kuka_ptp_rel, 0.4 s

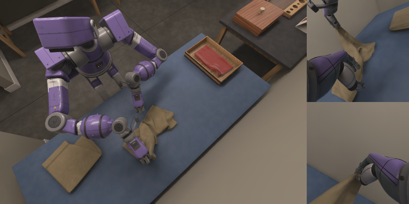R joints 108 34 -85 88 24 -59 73, 715 -117 235, 46 -1 -89, 89 -2 46, 0, tips 11 49 120, 22 55 125, 3 59 126, -12 50 122. L joints 67 35 -60 132 28 -87 48, 420 26 109, 3 -2 -100, -90 44 -4, 44, tips 15 -17 125, 21 -76 125, 4 -76 125, -12 -77 122. Torso joints 432. Base. Camera 779 -103 1059, -31 23 -92, 64 77 -3

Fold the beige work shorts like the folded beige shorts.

R: PTP_REL {A1 -3.95, A2 -0.60, A3 -1.45, A4 -8.72, A5 -7.31, A6 10.89, A7 3.11}
L: PTP_REL {A1 2.43, A2 -6.71, A3 -3.24, A4 -4.71, A5 -2.48, A6 -1.62, A7 1.52}
L: GRIP(43.8)
SET_torso({t1 -1.1})
